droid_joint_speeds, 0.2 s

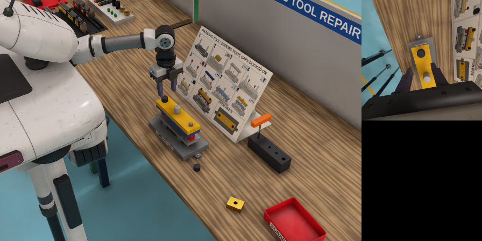R joints -83 101 78 113 75 96 58, 637 187 188, 0 0 -100, 100 0 0, 46. Torso joints 667. Base. Camera -26 -871 1140, 42 62 -66, 82 -57 -1

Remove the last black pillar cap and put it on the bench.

[-0.08, -0.15, 0.20, -0.10, 0.23, -0.10, 0.23, 0.58, 0.000, 0.000, 0.000, 0.00]
